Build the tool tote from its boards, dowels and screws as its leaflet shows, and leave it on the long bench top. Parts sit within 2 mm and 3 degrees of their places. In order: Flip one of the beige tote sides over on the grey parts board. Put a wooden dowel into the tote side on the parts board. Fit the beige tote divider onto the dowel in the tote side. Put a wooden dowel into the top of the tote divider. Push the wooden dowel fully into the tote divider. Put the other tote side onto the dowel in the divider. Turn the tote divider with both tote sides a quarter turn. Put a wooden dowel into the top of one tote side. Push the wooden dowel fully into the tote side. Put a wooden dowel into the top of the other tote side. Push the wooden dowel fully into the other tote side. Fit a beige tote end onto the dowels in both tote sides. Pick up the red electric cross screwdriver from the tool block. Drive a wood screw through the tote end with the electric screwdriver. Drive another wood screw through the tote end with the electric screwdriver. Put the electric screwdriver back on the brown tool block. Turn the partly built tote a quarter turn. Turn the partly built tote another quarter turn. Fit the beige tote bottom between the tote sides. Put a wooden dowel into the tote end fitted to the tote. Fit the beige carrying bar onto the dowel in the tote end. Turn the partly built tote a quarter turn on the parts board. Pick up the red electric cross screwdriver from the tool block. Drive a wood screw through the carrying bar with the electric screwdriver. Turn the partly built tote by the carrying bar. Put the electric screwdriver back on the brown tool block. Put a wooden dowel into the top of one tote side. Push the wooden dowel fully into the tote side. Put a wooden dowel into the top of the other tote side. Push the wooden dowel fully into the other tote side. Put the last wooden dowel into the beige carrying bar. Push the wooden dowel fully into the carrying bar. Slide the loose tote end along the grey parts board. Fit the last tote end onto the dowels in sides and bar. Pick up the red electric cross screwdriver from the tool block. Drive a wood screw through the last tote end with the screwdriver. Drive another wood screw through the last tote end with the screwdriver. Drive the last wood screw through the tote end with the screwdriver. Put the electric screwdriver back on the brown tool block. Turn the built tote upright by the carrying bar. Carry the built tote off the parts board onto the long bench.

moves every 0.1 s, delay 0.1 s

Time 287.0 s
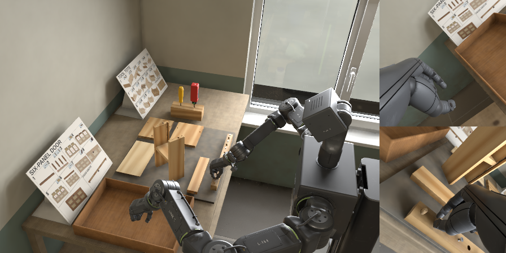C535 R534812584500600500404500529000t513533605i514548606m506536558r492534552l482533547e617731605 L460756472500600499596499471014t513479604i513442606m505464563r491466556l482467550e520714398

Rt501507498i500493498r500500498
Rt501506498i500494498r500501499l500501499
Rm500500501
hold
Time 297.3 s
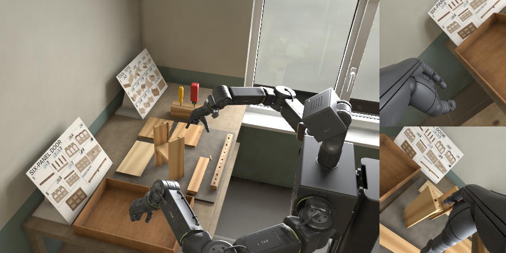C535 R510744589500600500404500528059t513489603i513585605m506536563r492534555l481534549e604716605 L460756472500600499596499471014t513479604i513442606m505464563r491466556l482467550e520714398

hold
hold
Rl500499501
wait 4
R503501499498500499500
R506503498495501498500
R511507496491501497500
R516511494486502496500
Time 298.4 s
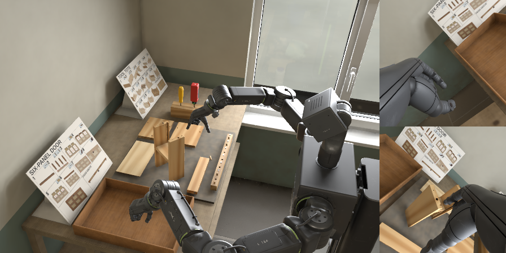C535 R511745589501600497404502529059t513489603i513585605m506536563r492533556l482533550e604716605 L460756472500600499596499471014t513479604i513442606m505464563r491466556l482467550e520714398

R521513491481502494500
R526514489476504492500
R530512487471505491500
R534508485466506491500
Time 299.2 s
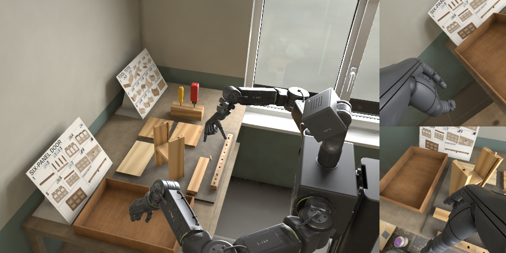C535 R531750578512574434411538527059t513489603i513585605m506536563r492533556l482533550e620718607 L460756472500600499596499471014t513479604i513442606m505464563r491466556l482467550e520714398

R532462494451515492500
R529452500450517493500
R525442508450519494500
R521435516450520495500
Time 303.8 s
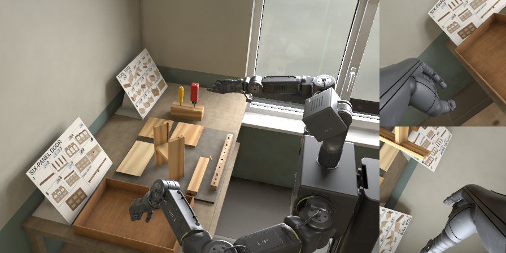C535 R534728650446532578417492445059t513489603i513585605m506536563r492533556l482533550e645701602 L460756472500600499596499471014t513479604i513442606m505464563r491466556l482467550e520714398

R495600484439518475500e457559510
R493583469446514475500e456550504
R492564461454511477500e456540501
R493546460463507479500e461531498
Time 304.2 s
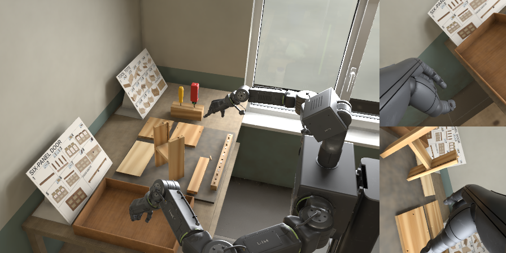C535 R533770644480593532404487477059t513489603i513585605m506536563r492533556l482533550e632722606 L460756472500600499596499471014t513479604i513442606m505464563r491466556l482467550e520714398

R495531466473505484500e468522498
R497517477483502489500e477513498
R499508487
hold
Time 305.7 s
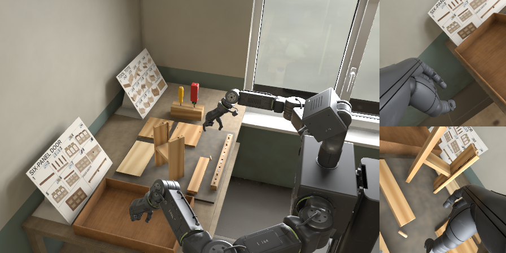C535 R531776633500600500401500484039t513503600i513573599m506536563r492533556l482533550e620729606 L460756472500600499596499471014t513479604i513442606m505464563r491466556l482467550e520714398

R500492499t500510493i500490495
R500518499500500499500t501510498i501489498
R501539499t501512499i501490499
R501554499t501506500i500499499
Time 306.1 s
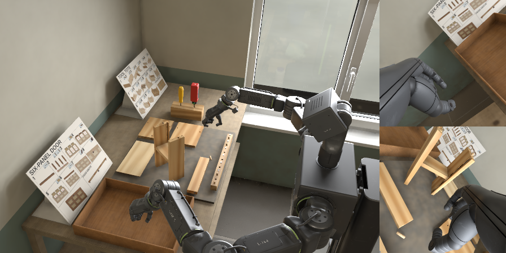C535 R531775633500600500401500484021t513516591i514562592m506536563r492533556l482533550e620728606 L460756472500600499596499471014t513479604i513442606m505464563r491466556l482467550e520714398

R501560499t500500499i501498499m500500498r500501499l501500499
R501561499t500497500i501496500m499500500r500501500l501500500
R501559498t500499500
R501555498t500503500m500500501
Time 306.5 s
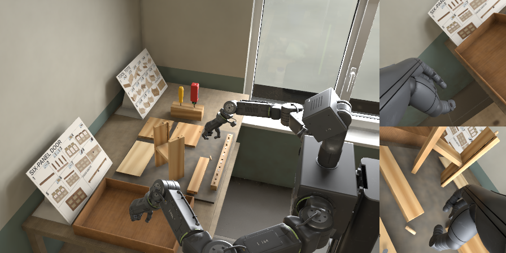C535 R531796633500600500401500484016t514518590i515557591m505536562r492534555l482533550e617736604 L460756472500600499596499471014t513479604i513442606m505464563r491466556l482467550e520714398

R501549499t501504500
R502541499t501504500r500499500
R502532499t500501499i500497499m500500499
R501522499t500501500i500499500m500501500
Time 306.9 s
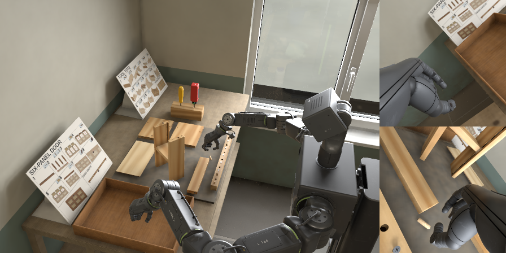C535 R531811633500600500401500484011t515522591i515555591m505536563r492534556l483533550e613744601 L460756472500600499596499471014t513479604i513442606m505464563r491466556l482467550e520714398

R500514498i500499500
Rt500503499i500497499m500500498r500501498l500500499
R501502499t500501500i500501500m500499500r500501500l499500500
Rl500500501
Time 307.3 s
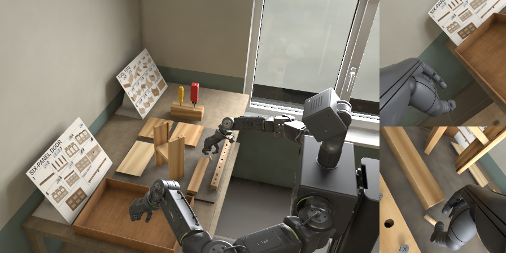C535 R531818632500600500401500484009t515524590i515553591m505537562r492534555l482533550e610748599 L460756472500600499596499471014t513479604i513442606m505464563r491466556l482467550e520714398

Rm500500501r500500501l500500501
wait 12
R501500498
R501502498
R501505499
R501508499
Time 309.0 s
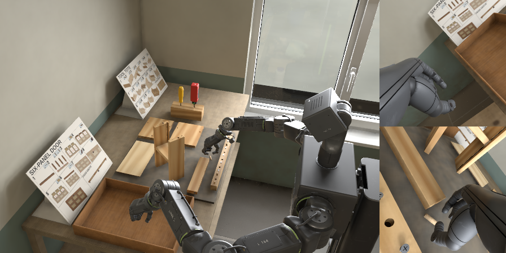C535 R531818633500600500401500484009t515524590i515555591m505536562r492534556l482533550e610748599 L460756472500600499596499471014t513479604i513442606m505464563r491466556l482467550e520714398

R500510499
R500510498
R500508499
R501505499
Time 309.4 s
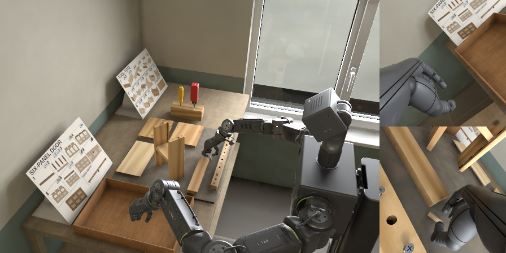C535 R531821633500600500401500484009t515524590i515555591m505536562r492534556l482533550e608750597 L460756472500600499596499471014t513479604i513442606m505464563r491466556l482467550e520714398

R501503499
hold
hold
hold
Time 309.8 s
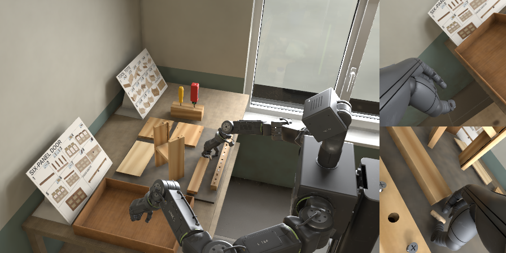C535 R531823633500600500401500484009t515524590i515555591m505536562r492534556l482533550e607751597 L460756472500600499596499471014t513479604i513442606m505464563r491466556l482467550e520714398

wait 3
R501499499
R501500499
hold
R501500498
R501500498
R501501499
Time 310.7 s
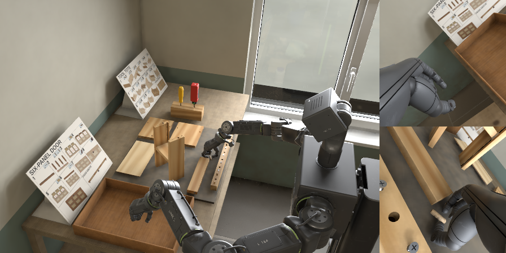C535 R531824633500600500401500484009t515524590i515555591m505536562r492534556l482533550e607751596 L460756472500600499596499471014t513479604i513442606m505464563r491466556l482467550e520714398

hold
hold
Ri499500501
hold
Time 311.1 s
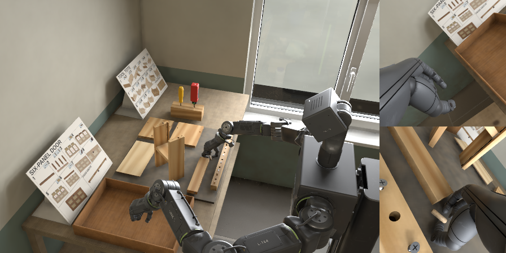C535 R531824633500600500401500484009t515524590i515555591m505536562r492534556l482533550e607752596 L460756472500600499596499471014t513479604i513442606m505464563r491466556l482467550e520714398

hold
hold
Rt500505500i500496500
hold
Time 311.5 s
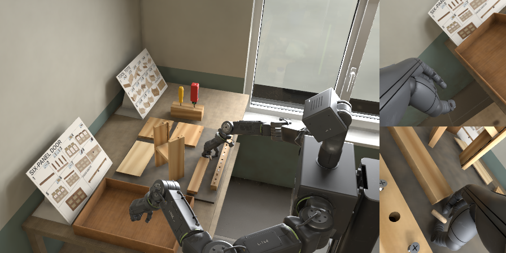C535 R531824633500600500401500484009t515524590i515554591m505536562r492534556l482533550e607751596 L460756472500600499596499471014t513479604i513442606m505464563r491466556l482467550e520714398

Ri501495500
Ri500496500
Ri500496501
Rt500502500i500496501
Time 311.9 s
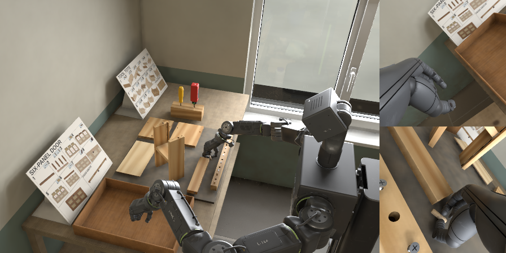C535 R530824633500600500401500484002t515529590i515549591m505536562r492534556l482533550e607752596 L460756472500600499596499471014t513479604i513442606m505464563r491466556l482467550e520714398

R501500499t500503500i501496500
Rt500499500i500499500
Rt500502498i500498498m500500499r500500499l500500499
Rt500504498i500497498m500500497r500500497l501500498
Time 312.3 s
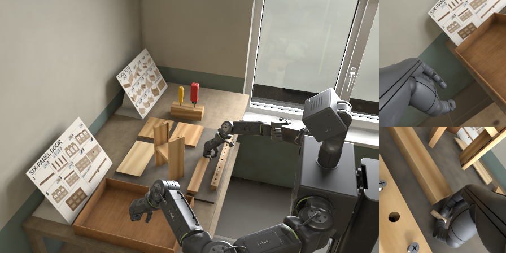C535 R530824633500600500401500485000t514529591i516546592m505536562r492534556l482533550e607751596 L460756472500600499596499471014t513479604i513442606m505464563r491466556l482467550e520714398

Rt501504498
Rm500500497l501500498
Rm500500497r500500498l500500498
Rr500500498l500500498
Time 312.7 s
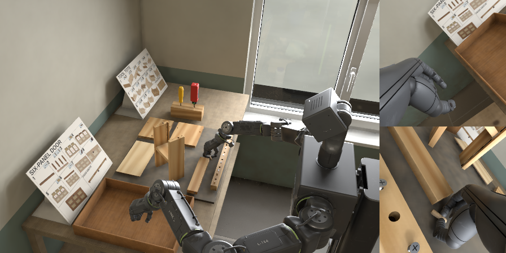C535 R531824633500600500401500484000t515530590i516546591m506537559r492534553l483533548e607752596 L460756472500600499596499471014t513479604i513442606m505464563r491466556l482467550e520714398

Rm500500497r500500498l500500498
hold
Rm500500498r500500498l500501498
R501500499
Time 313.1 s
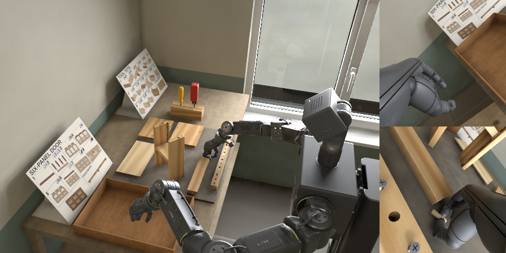C535 R531824633500600500401500484000t515530590i516546591m506537556r492534551l482533546e607752596 L460756472500600499596499471014t513479604i513442606m505464563r491466556l482467550e520714398

hold
hold
Rm500501499r500501499l500501499
hold
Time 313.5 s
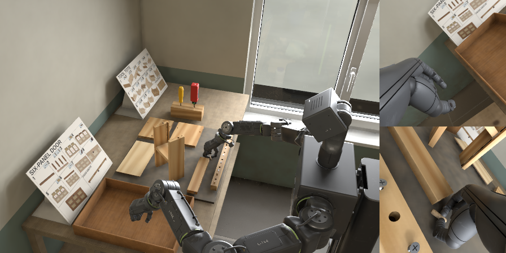C535 R531824633500600500401500484000t515530590i516546591m506537555r492534549l482534544e607752596 L460756472500600499596499471014t513479604i513442606m505464563r491466556l482467550e520714398

hold
hold
R501498499
hold
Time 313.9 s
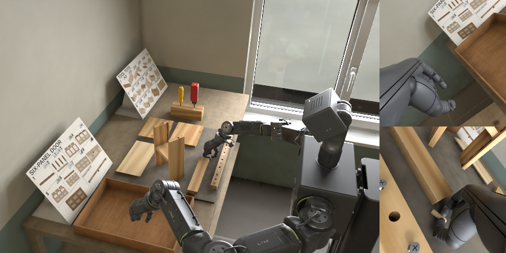C535 R531824633500600500401500484000t515530590i516546591m506538554r492535548l482535544e607752596 L460756472500600499596499471014t513479604i513442606m505464563r491466556l482467550e520714398

R501495499
R501493499
R501491498
R501490498500500501500
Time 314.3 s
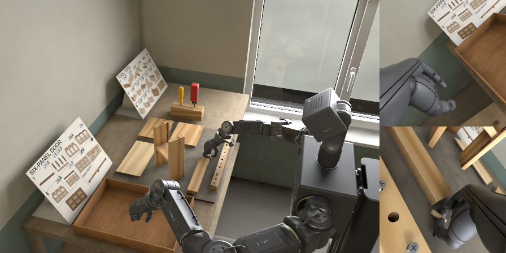C535 R531823633501600500401501485000t515530590i516546591m506538554r492535548l482535544e607751597 L460756472500600499596499471014t513479604i513442606m505464563r491466556l482467550e520714398

R501489499
R501488499
R501485499
R501481499
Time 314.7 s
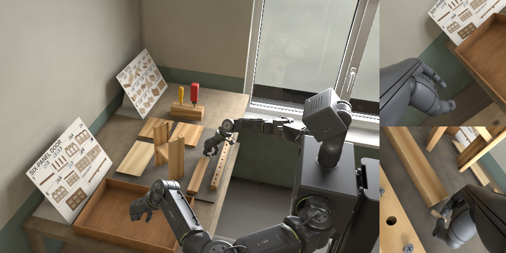C535 R531820633500600500401500485000t515530590i516546591m506538554r492535548l482535544e609750598 L460756472500600499596499471014t513479604i513442606m505464563r491466556l482467550e520714398

R501477499
R501475499
R501478498
R501483499
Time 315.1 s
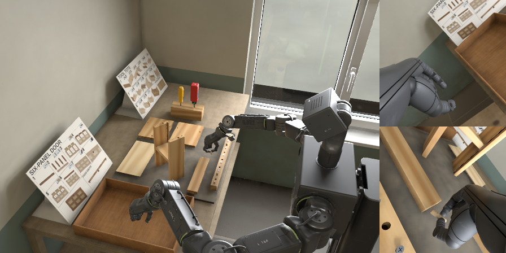C535 R531813633500600500401500485000t515530590i516546591m506538554r492535548l482535544e612746600 L460756472500600499596499471014t513479604i513442606m505464563r491466556l482467550e520714398

hold
hold
hold
hold
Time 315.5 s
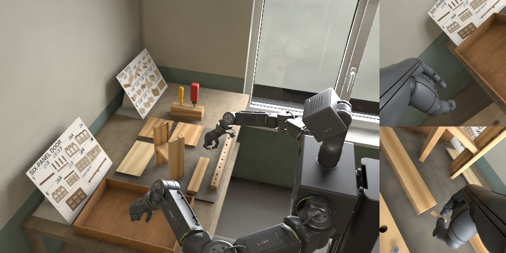C535 R531809633500600500401500485000t515530590i516546591m506538554r492535548l482535544e614744601 L460756472500600499596499471014t513479604i513442606m505464563r491466556l482467550e520714398

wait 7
R501497499
R501491499
R501482499
R500468498
R499455497501500500500
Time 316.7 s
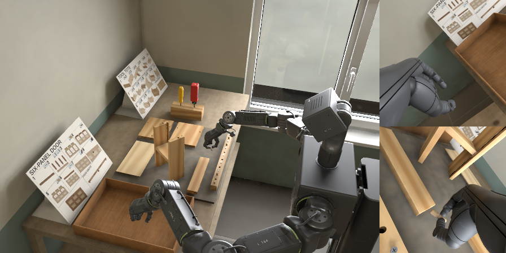C535 R531808633500600500401500485000t515530590i516546591m506538554r492535548l482535544e614743601 L460756472500600499596499471014t513479604i513442606m505464563r491466556l482467550e520714398

R498443496503499501500
R497436494504499502500
R496432493505498503500
R495432492506498503500
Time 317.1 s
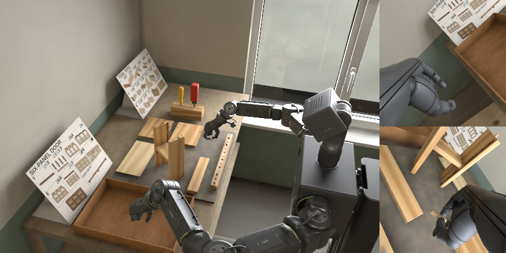C535 R530790632499600503401499484000t515530590i516546591m506538554r492535548l482535544e619735604 L460756472500600499596499471014t513479604i513442606m505464563r491466556l482467550e520714398

R495432492506498503500t500503499i501496498r499501500e504477505
R494432492507498503500
R494434491507498503500
R493439490508498504500
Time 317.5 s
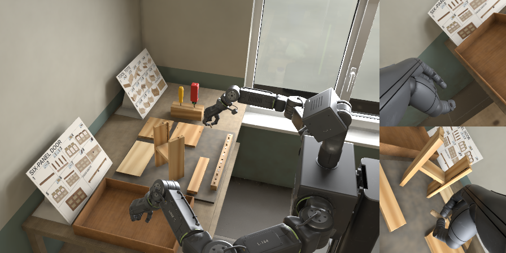C535 R527767630495599510402497482000t515530590i516546591m506538554r491535548l482535544e622727606 L460756472500600499596499471014t513479604i513442606m505464563r491466556l482467550e520714398

R491450488510497505500
R489463486512496506500
R486478483516495507500
R483490480518495508500
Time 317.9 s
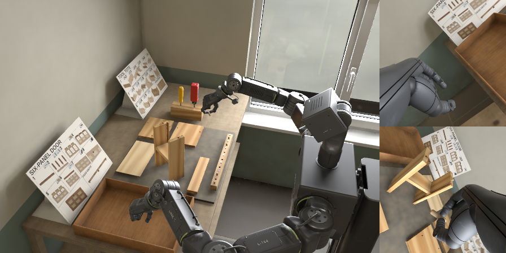C535 R524748627490597522403495478000t515530590i516546591m506538554r491536548l482535544e621724606 L460756472500600499596499471014t513479604i513442606m505464563r491466556l482467550e520714398

R482497478520494509500
R481500477520494510500
R482501477521494510500
R482502477520494510500
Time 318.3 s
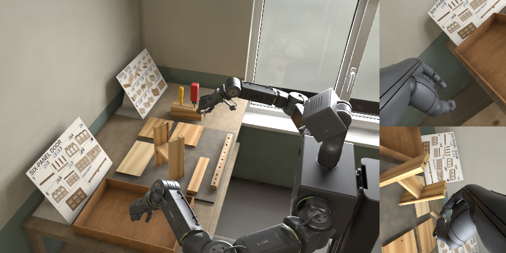C535 R517746621479588542405491470000t515530590i516546591m506538554r491536548l482535544e621724606 L460756472500600499596499471014t513479604i513442606m505464563r491466556l482467550e520714398

R481501478520494510500
R481501478520493510500
R481501479521494509500
R482502479521494509500
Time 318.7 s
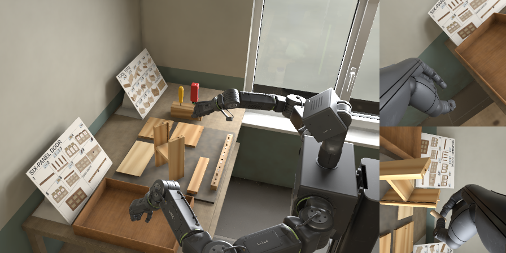C535 R510746614466573560409489461000t515530590i516546591m506538554r491536548l482535544e619727606 L460756472500600499596499471014t513479604i513442606m505464563r491466556l482467550e520714398

R482502479521494509500
R481502479521494510500
R481502479521494510500
R481502480521494510500
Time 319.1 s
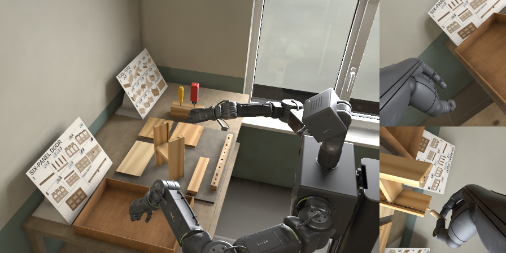C535 R503746608455552572413491452000t515530590i516546591m506538554r491536548l482535544e615733605 L460756472500600499596499471014t513479604i513442606m505464563r491466556l482467550e520714398

R482502480521494509500
R481502480521494509500
R482503480520494510500
R482504481520494510500
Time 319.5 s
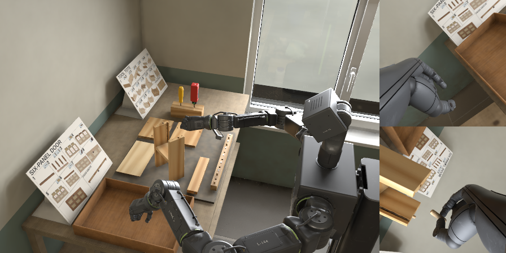C535 R496746602446531578417494445000t515530590i516546591m506538554r491536548l482535544e610740602 L460756472500600499596499471014t513479604i513442606m505464563r491466556l482467550e520714398

R485507484517495508500
R488510487514496506500
R493514491509497504500
R497517495
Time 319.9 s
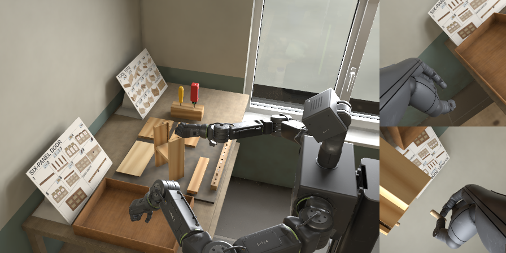C535 R489748596438505579421499438000t515530590i516546591m506538554r491536548l482535544e606747598 L460756472500600499596499471014t513479604i513442606m505464563r491466556l482467550e520714398

R499516498502499501500
R500512499501500501500
hold
hold
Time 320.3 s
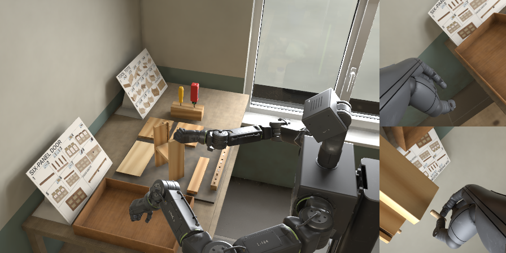C535 R488753595437500578422500437000t515530590i516546591m506538554r491536548l482535544e606752596 L460756472500600499596499471014t513479604i513442606m505464563r491466556l482467550e520714398

hold
hold
hold
hold
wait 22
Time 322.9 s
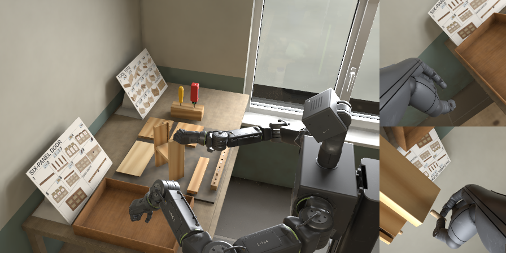C535 R488754595437500578422500437000t515530590i516546591m506538554r491536548l482535544e606753596 L460756472500600499596499471014t513479604i513442606m505464563r491466556l482467550e520714398

hold
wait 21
R502500500499500501500
R502501500498500502500e500501499
R502502500497500503500t501503499
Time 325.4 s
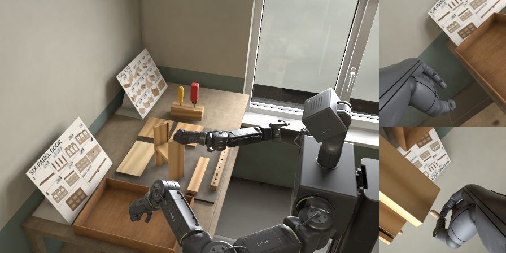C535 R488754595437500578422500437000t515530590i516546591m506538554r491536548l482535544e606753596 L460756472500600499596499471014t513479604i513442606m505464563r491466556l482467550e520714398

R502503500497500503500
R501504499498500503500
R501503499
R501502499
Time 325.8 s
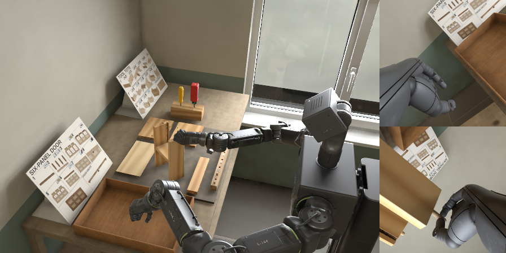C535 R488755595437500578422495437000t515530590i516546591m506538554r491536548l482535544e606754595 L460756472500600499596499471014t513479604i513442606m505464563r491466556l482467550e520714398

R501501499
hold
hold
hold
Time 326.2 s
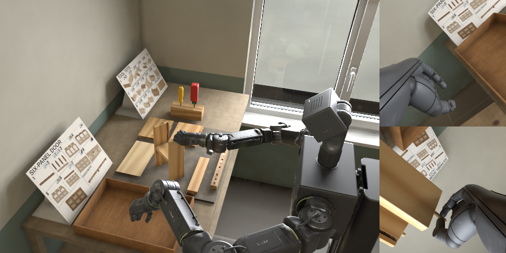C535 R488756595437500578422494437000t515530590i516546591m506538554r491536548l482535544e606755594 L460756472500600499596499471014t513479604i513442606m505464563r491466556l482467550e520714398

R501500500499500501500
R501501500
R501502499
R501503499
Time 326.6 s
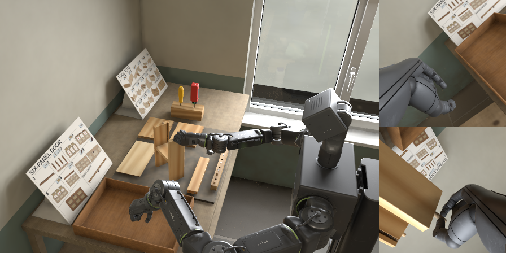C535 R488756595437500578422493437000t515530590i516546591m506538554r491536548l482535544e606755594 L460756471500600499596499471014t513479604i513442606m505464563r491466556l482467550e520714398

R501503499
hold
hold
hold
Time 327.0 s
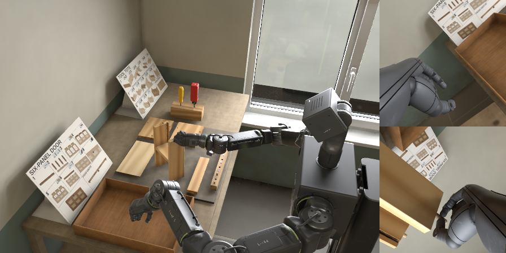C535 R488757595437500578422493437000t515530590i516546591m506538554r491536548l482535544e606756594 L460756471500600499596499471014t513479604i513442606m505464563r491466556l482467550e520714398

hold
Rt501503499i500497498
Rt500501500i500499500
Rt500499500i500501500
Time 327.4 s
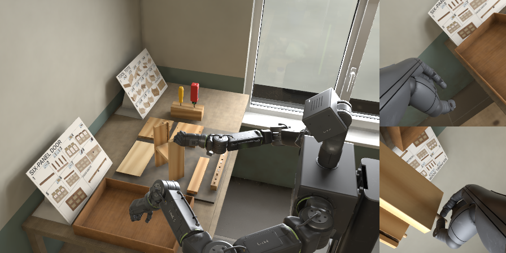C535 R488757595437500578422493437000t515530590i516546591m506538554r491536548l482535544e606756593 L460756471500600499596499471014t513479604i513442606m505464563r491466556l482467550e520714398

R501500500t500498500
Rt500498500i500502500
Rt500497500i500503500
Rt500494500i499507500m500500501r500500501l500500501
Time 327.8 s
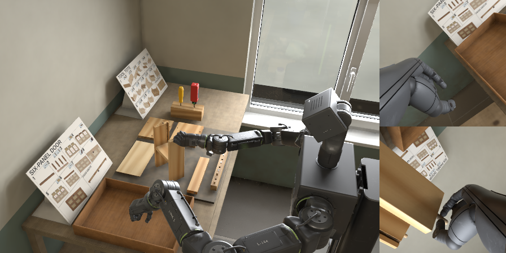C535 R488757595437500578422493437002t514528590i516548591m506538554r491536548l482535544e606756593 L460756472500600499596499471014t513479604i513442606m505464563r491466556l482467550e520714398

Rt499489501i498512500m500499504r500500503l500498502
Rt499492501m500500505r500498505l501498503
Rt500496500m500500505r500499504l500499502
Rm500500505r500499503
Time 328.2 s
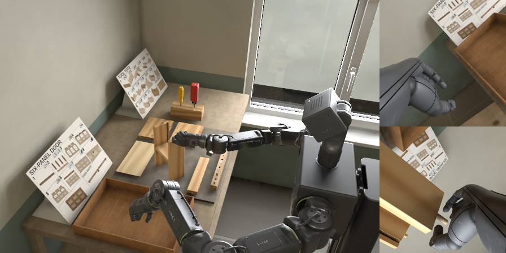C535 R488757595437500578422493437016t514519591i514558591m506537557r491535551l482533546e607756593 L460756472500600499596499471014t513479604i513442606m505464563r491466556l482467550e520714398

Ri500501500l500500501
Rr500500502l501500501
Rl501500501
Rl500500501
R502499498l500500501
R504499496l500500501
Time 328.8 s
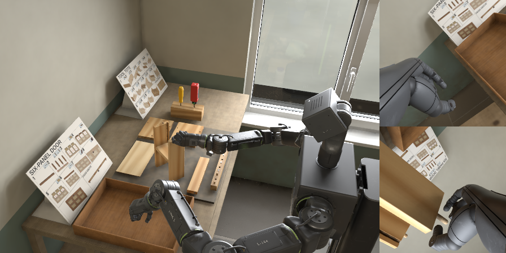C535 R488757595437500578422493437018t514518590i514560591m506537562r491534555l482533548e607756593 L460756472500600499596499471014t513479604i513442606m505464563r491466556l482467550e520714398

R506498493l500500501
R509498490l500500501
R511497488
R512496486l501500501
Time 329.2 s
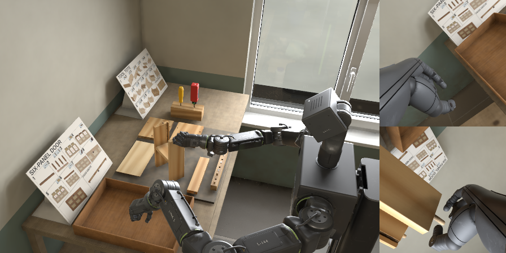C535 R490757593437500578422493437018t514518590i514561591m506537562r491534555l482533549e607756594 L460756472500600499596499471014t513479604i513442606m505464563r491466556l482467550e520714398

R513493485
R513489485
R511480488
R508473492
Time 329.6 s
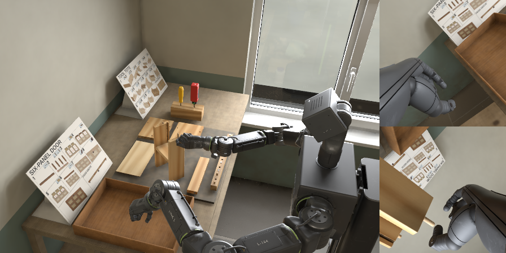C535 R493756589437501578422493437018t514518590i514561591m506537562r491534555l482533550e610756594 L460756472500600499596499471014t513479604i513442606m505464563r491466556l482467550e520714398

R505467495
R503466496
R503471497
R502478498
